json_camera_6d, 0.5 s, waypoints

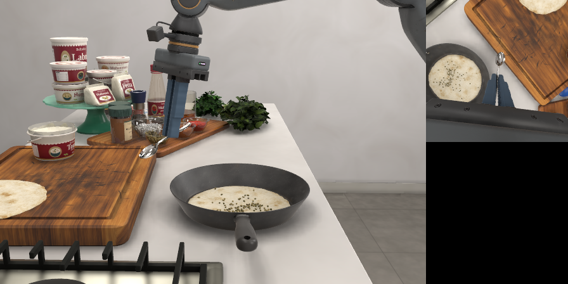R -89 -23 1013, -16 97 19, -67 -25 70, 6. Camera 390, 0 -96 -27
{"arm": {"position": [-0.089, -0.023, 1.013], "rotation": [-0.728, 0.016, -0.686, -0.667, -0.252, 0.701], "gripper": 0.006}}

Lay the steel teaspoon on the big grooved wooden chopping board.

{"arm": {"position": [-0.229, -0.002, 1.056], "rotation": [-0.718, -0.398, -0.570, -0.513, -0.250, 0.821], "gripper": 0.003}}
